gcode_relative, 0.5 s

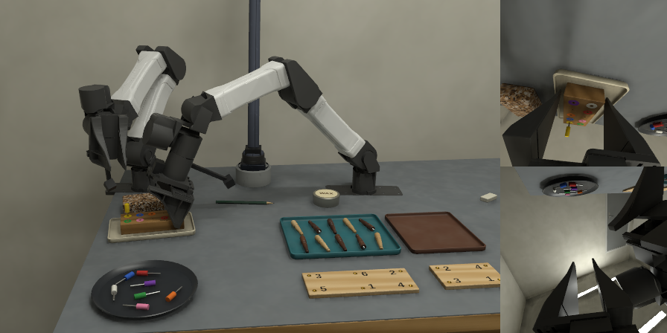R 356 -274 165, 85 53 -3, -53 84 -10, 30. L 296 -164 24, 10 -40 -91, 97 26 -1, 75. Camera 1370 57 517, -94 -5 -33, -5 100 -1

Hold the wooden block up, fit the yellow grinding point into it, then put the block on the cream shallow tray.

T2 G91 G1 X-16.8 Y32.0 Z73.9 A-1.0 B-0.5 C0.0 S74.7
